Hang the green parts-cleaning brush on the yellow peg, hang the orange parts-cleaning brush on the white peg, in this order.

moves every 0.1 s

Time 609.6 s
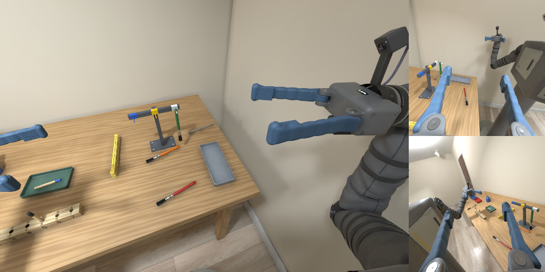C546 R525542307400507503504514599124e602619292 L418565300594507532533496406124e381620226

R500500500500500500460
R493496502503500500460
R481491505506500501460
R465483510512500502460
R451477514516500503460e473485536
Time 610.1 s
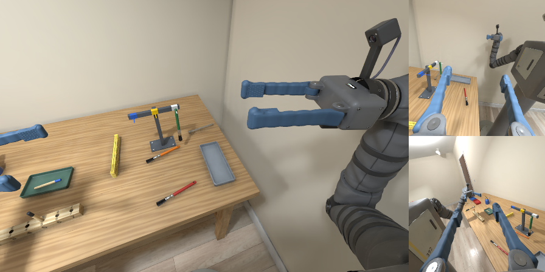C546 R518539309400506504504506600074e600617295 L418565300594507532533496406124e381620226

R443472516520500504465e466480541
R438470518521501504500e461478542
R437469518522501504500e460476539
R437469517522502504500e459476536
R443473515520502504500e462478529
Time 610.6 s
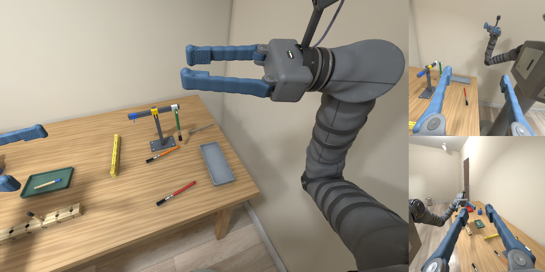C546 R495528315400500504504480598044e585608312 L418565300594507532533496406124e381620226

R453478512516502503500e467482522
R468485509511501502500
hold
hold
R499499501
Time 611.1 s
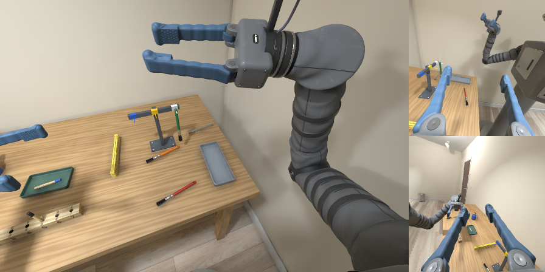C546 R482522318400496505506465594044e576603318 L418565300594507532533496406124e381620226

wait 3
R499499498
R497498495501498501500e500500500
R494496490502496502500e500498501
R491494484503493503500e501497502
R488492477503490504500e500495503
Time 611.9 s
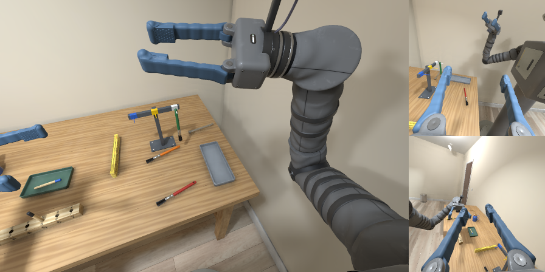C546 R481521316400495503504464593044e576602318 L418565300594507532533496406124e381620226

R485490471503487505500e500494504
R484487466503485506500e499493505
R484485462502483508500e499491505
R485483459501481509500e500490506
R486481458499480511500e500490506
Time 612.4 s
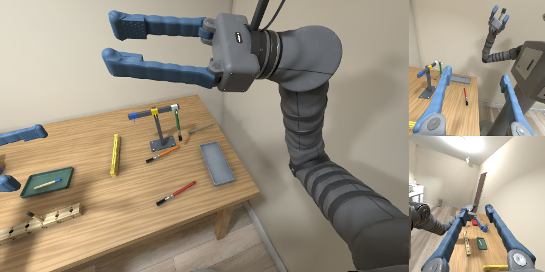C546 R475516303402487483490460591044e576599320 L418565300594507532533496406124e381620226

R487479459496480512500e500489506
R488477462493480513500e499488507
R489475468489481513500e499487507
R489474477485483513500e499486507
R487475489480487512500e500486507
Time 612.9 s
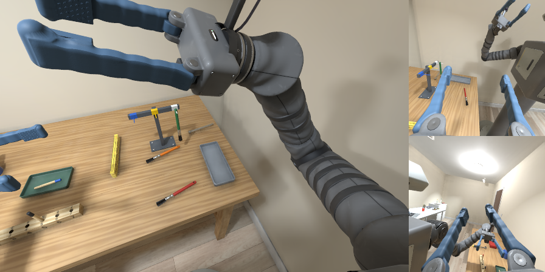C546 R470507287414469459471465589044e576593323 L418565300594507532533496406124e381620226

R483478502477491511500e500485507
R479483517473495509500e500485507
R473491532471500506500e501484507
R467502546469505502500e502483506
R462516559468511498500e502482506
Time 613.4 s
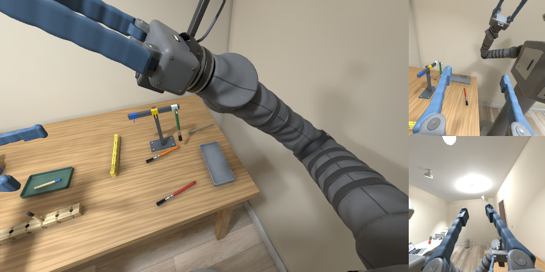C546 R460500293423444469465497594044e576586326 L418565300594507532533496406124e381620226

R459532569467516493500e504481506
R459550577468521488500e505480506
R462568581470525483500
R468584583473527479500
R478597582476529475500
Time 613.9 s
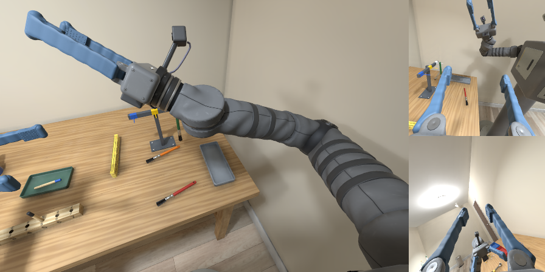C546 R443520323413454516495541591044e577580328 L418565300594507532533496406124e381620226

R491607578480531472500
R504612572483531469500
R517614565485530466500e504480504
R529610557488528465500e504479504
R540604549490526465500e504479504
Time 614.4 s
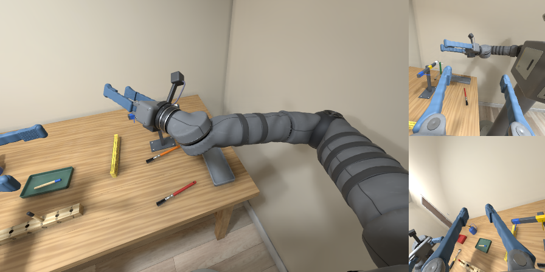C546 R444564352418499558550550571044e579574330 L418565300594507532533496406124e381620226

R548595541492524465500e503482503
R552584534494522466500e502484503
R553572527495519468500e501486502
R552560522496516471500e501488502
R549550517496513475500e501490501
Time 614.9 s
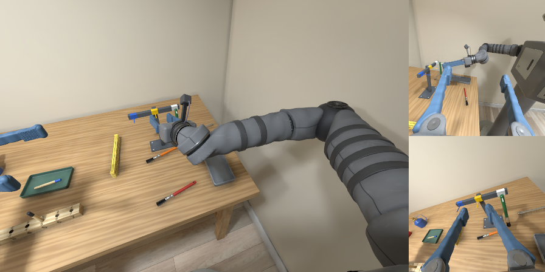C546 R464599367447535577585523548044e581568330 L418565300594507532533496406124e381620226

R543539513497511478500e501492501
R536530509498509482500e500493501
R527521506499507486500
R518514504499504491500
hold
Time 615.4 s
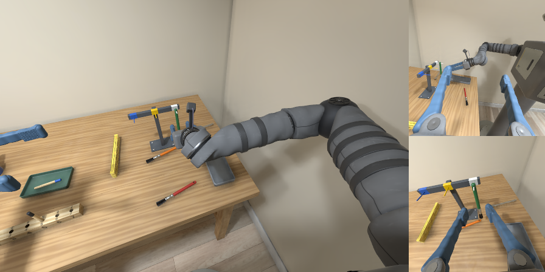C546 R478611371467548581593501537044e581566331 L418565300594507532533496406124e381620226

hold
hold
hold
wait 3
R496507509500500500490
R491513519
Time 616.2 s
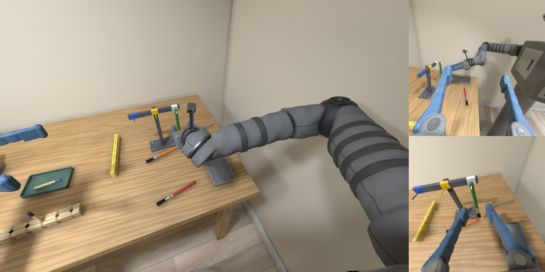C546 R479612371468548581593500537044e581566331 L418565300594507532533496406124e381620226

R486520530
R483520535
R485515534
R488508529
R493503518
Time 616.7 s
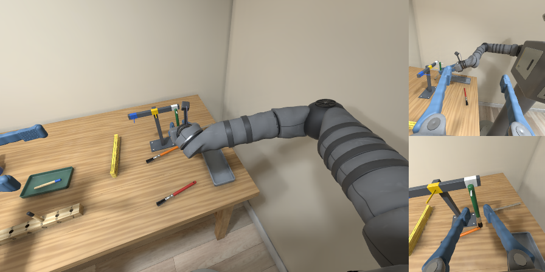C546 R473619384468549581593500536034e575568331 L418565300594507532533496406124e381620226

hold
hold
R499500500500500500466
R500500500
hold
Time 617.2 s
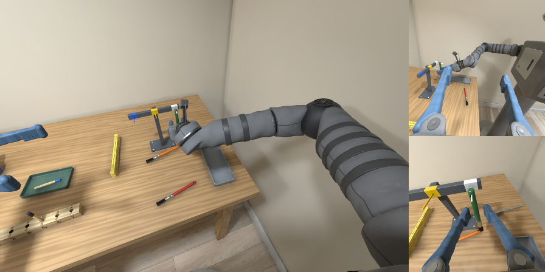C546 R472619386468548581593500536034e574568332 L418565300594507532533496406124e381620226

hold
R500500500
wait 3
R503498493
R506497485
R509496477
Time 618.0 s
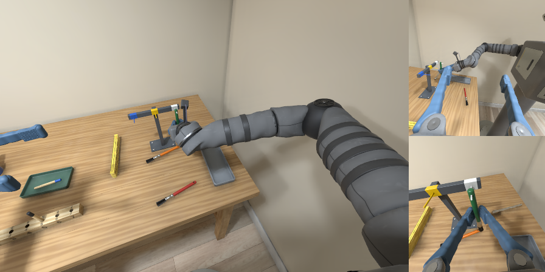C546 R473619385468549581593500536010e575568331 L418565300594507532533496406124e381620226

R507497473e507500499
R497497472
R483498472
R467499475
R458500479
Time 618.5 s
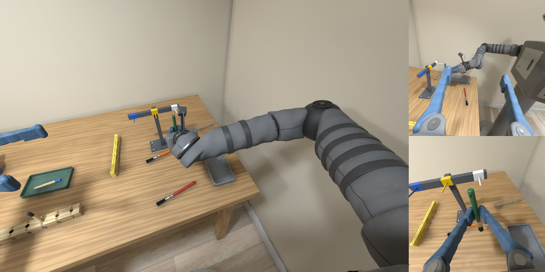C546 R470618374468549581593500537010e572569332 L418565300594507532533496406124e381620226

R458500484
R466500488
R479500493
hold
hold
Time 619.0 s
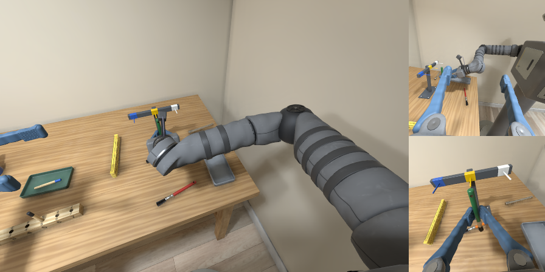C546 R458618369468549581593500536010e559572331 L418565300594507532533496406124e381620226

hold
hold
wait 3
R497501506
R495501512
R494502515
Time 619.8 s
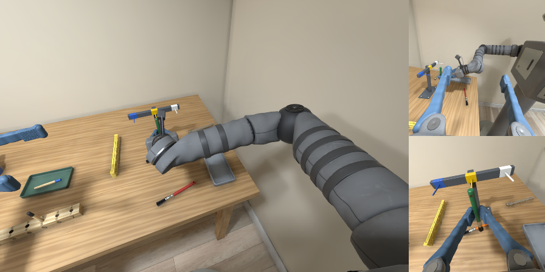C546 R457618370468549581593500536010e558572331 L418565300594507532533496406124e381620226

R495501515
R495502515
R494502517
R493503518
R493502518
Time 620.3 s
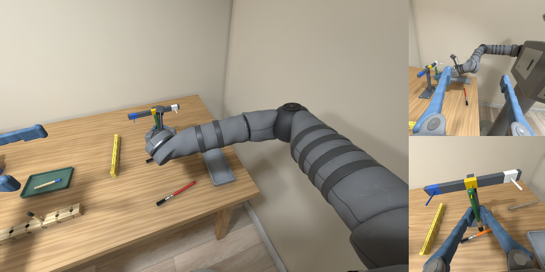C546 R454619378468549582593500536010e556571331 L418565300594507532533496406124e381620226

R495501513
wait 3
R500500501500500500526
hold
hold
R500500500
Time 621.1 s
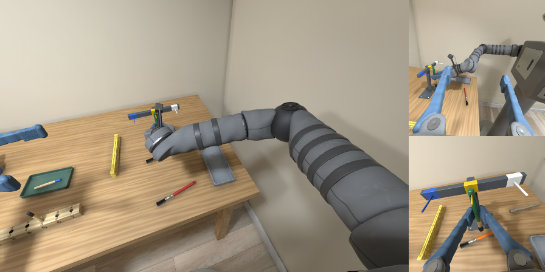C546 R453619380468549581593500536010e555570331 L418565300594507532533496406124e381620226

hold
hold
hold
hold
hold
hold
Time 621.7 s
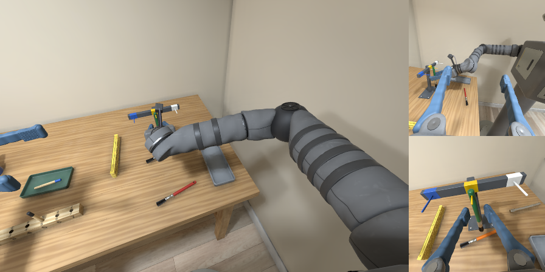C546 R453619380468549581593500536036e555570331 L418565300594507532533496406124e381620226

R505502490497503500500
R510503479494506500500e499502500
R514506471490511501500
R516509469486515502500
R516512471484518503500
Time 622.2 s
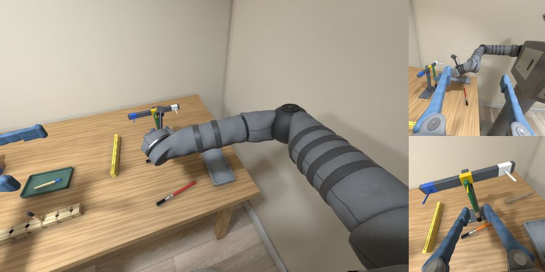C546 R457621373475556579596504527036e555572331 L418565300594507532533496406124e381620226

R516514474484519504500
R515515477484519506500
R514516480484519508500
R514515483484519509500
R513516486485519509500 L500501501499500501460
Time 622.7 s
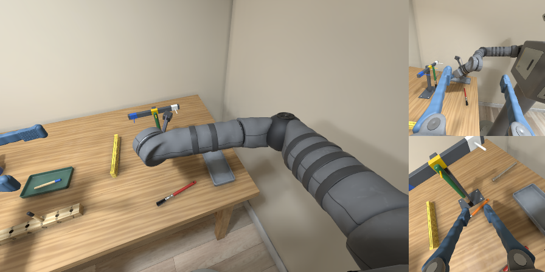C546 R463627363489572569599516499036e553577330 L418565300594507532533496406124e381620226

R512516488485519510500 L502509506497499503460
R511516489485519510500 L505519512494498507460
R510516490485518511500 L510533521490497512500
R509515490485517511500 L514544528487496516460
R508515491484517512500 L517552533486496518460e485484503
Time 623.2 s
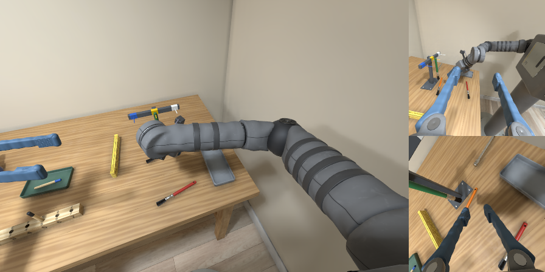C546 R468632359494583556593525472036e555581329 L420571304593517533535491407084e378617225

R508514492484517512500 L520557536486495519460e487485509
R507513494484516512500 L522559537487496520460e490487515
R506513494484516512500 L524560538489496520460
R505512495483515512500 L525559539491496519477
R504512495482515512500 L525559539492496518500
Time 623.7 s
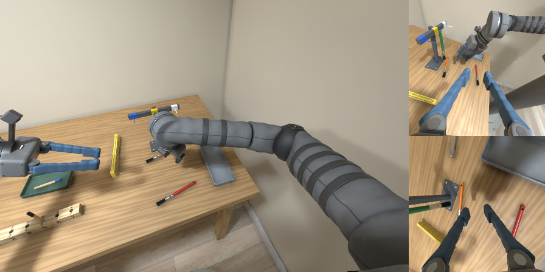C546 R471639356490593535576530443036e560585328 L430597321581549531544484411032e373612231

R504511495482514512500 L525558539494496518500e504498533
R503510495482513512500 L525558540495497518500e509501536
R503509496481513512500 L526557541497497518500e513504538
R502509496480512512500 L526556541498496519500e517504540
R501507497480511512500 L525555542500496520500e520506539
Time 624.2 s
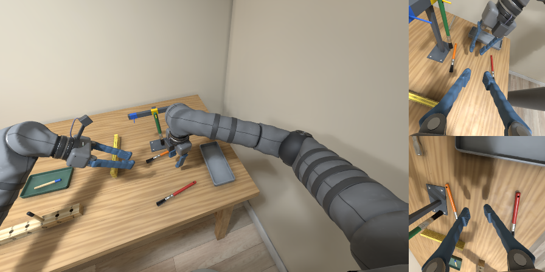C546 R472643354479597512559522422036e566589326 L440621337566570529550488414032e376612246

R500506496480510512500 L525554543501495520500
R499504497480510511500 L523553544503495521500
R499504497480509510500 L520549543505494521500
R499503498482507508500 L515538537506494519500e515497529
R499502498485505507500 L509526528507495515500e507493521
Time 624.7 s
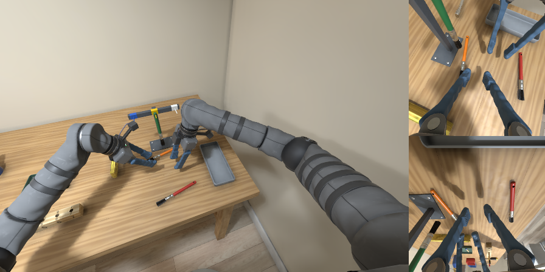C546 R472645353466593489545506411036e569593324 L448642355541584535557506418032e385613261

L504514517e500492513
L501506508503498505500
hold
hold
hold
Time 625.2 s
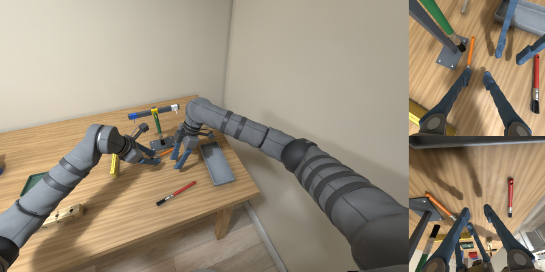C546 R472645352462591482543500410036e569594323 L449646359533586539558514420032e385611264

L498504509e500497504
L495509517e500493509
L494514524e503494512
L495516524
L499517518500499500500
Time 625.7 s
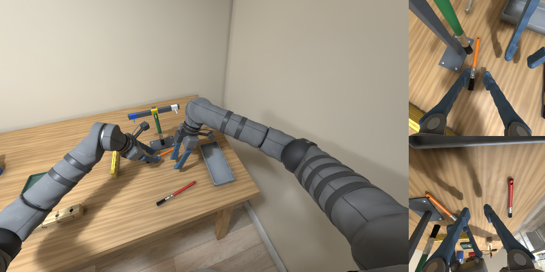C546 R472645352462591482543500410036e569594323 L447649365533586539558514420032e386610268

L502516513
L504514508
L504511505
hold
L502504501500500500468
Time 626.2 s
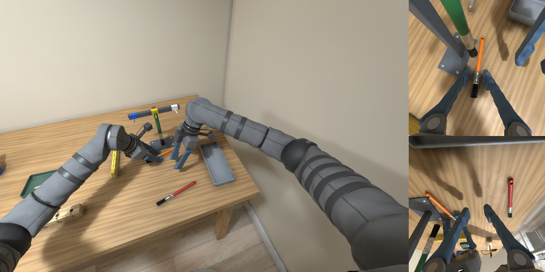C545 R469648354462591483541500409036e566597324 L446657371533586539558514420032e385614273

hold
hold
hold
hold
hold
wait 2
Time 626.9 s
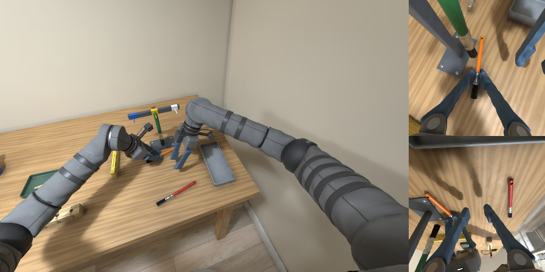C546 R472645353462591482543500410036e569594324 L448654369533586539559514421012e389611270

L503500493500502500500
L506499484500503500500
L512499470500507500500
L515498459500510500500
L517499454500513499500e486503478
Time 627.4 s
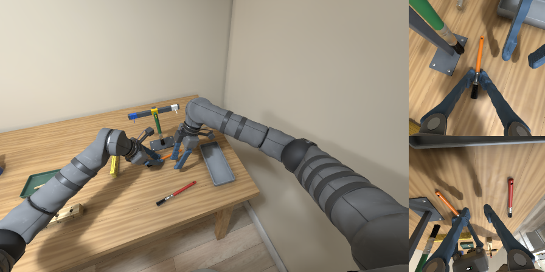C546 R472645353462591482543500410036e569594323 L452654361534586538554515417012e386611266

L517500453500513499500e487503478
L515501462499510499500e491503482
L511501472499507500518
L506501485
L503500493
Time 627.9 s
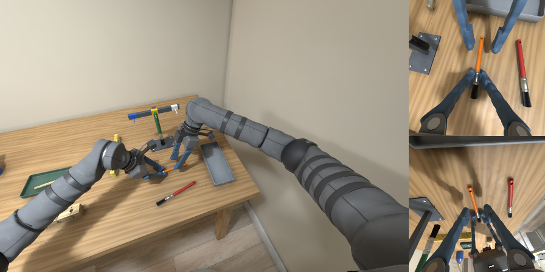C546 R472645353462591482543500410036e569594323 L457654347539586533543514411012e383612259

hold
hold
hold
hold
hold
R500500500500500500494 L496494497
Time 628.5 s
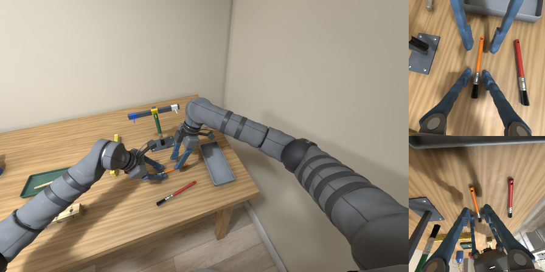C546 R472645352462591482543500410036e569594323 L457654347540586532543514411029e382612259

R499501500 L491485494
R492505497 L480474490
R485511495499499500500 L471468486
R480518493 L462468481
R480521493500498500500 L457470478
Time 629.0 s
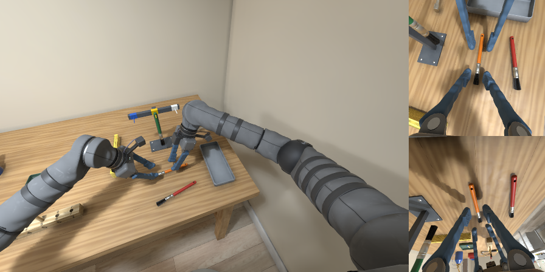C546 R468648351462591481544499410030e565595323 L449645342539586533543514411030e375606255

R485520494 L456472477e469474467
R491517496 L458473478
R497513499 L465478481
R499510500 L473483485500500500500
L484490491
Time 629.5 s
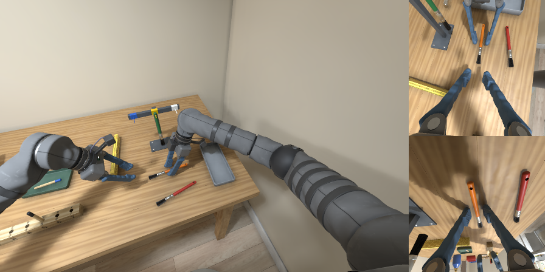C546 R464655350463591481545500411030e562599321 L433634333539586533543514411030e364595243

hold
hold
R500502500500500500490
R500502500500500500490
R500502500500500500490
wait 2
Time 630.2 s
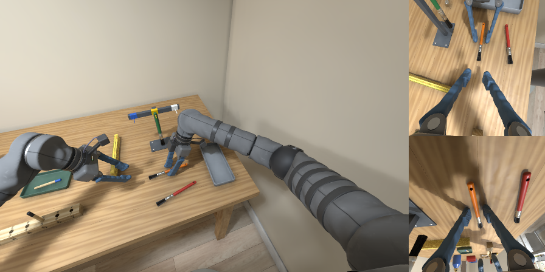C546 R464655350462591481545500411028e561599321 L431633332540586533543514411030e363594241

hold
R499502499500500501478
hold
hold
hold
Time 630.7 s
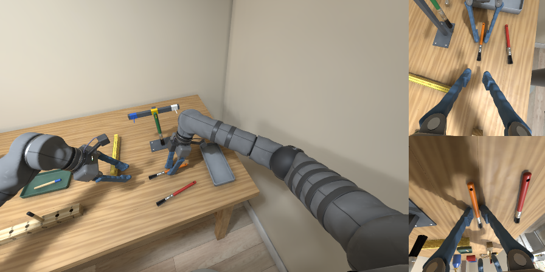C546 R464655350462591481545500411013e562599321 L431633332540586533543514411030e363594241

hold
R500501500
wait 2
R502492497503498499500
R504483495508496499500
R505475495514493499500
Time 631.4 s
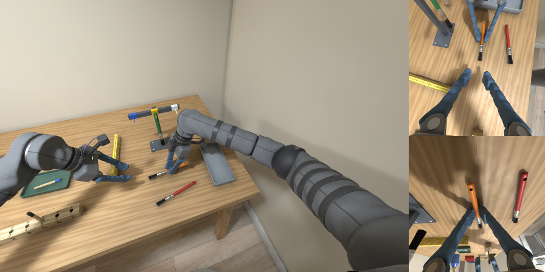C546 R465652349463592485547505412010e563599321 L432633332540586533543514411030e363594241

R507473496517490499500
R506475499519488498500
R507476501521486498500
R507478503521486497500
R507479504521486497500
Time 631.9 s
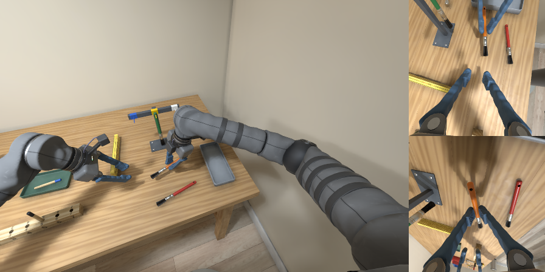C546 R467643348465594503560525424010e569595323 L432633332540586533543514411030e363594241

R507480506521486496500
R507481507521485496500
R507482509521485495500
R508483510521485494500
R507483510520486494500
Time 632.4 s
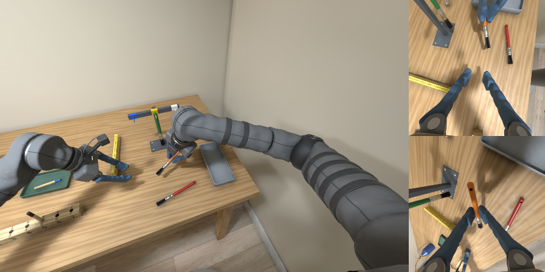C546 R471635352468591526577541451010e573591324 L432633332540586533543514411030e363594241

R507483511520486494500
R507484512520486494500
R507485513520486493500
R507485514521486492500
R507486515521486492500
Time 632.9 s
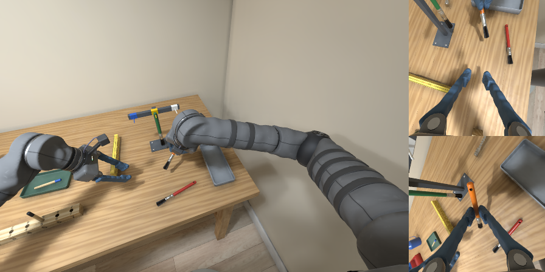C546 R473628357468583545588544481010e576588325 L432633332540586533543514411030e363594241

R507487515521486491500
R506488516520487491500
R506488516520487491500
R505489517520488491500
R505489517521488490500
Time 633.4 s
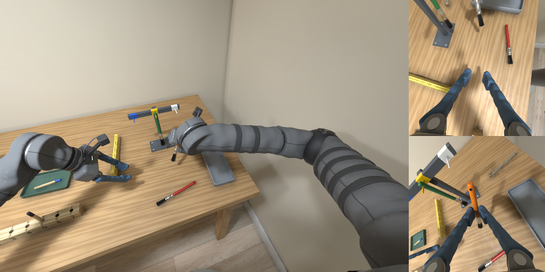C546 R476623364468572562594534509010e579587325 L432633332540586533543514411030e363594241

R505490516521488490500
R504491516521489489500
R503492516521490489500
R502494516520491488500
R501494515520492489500
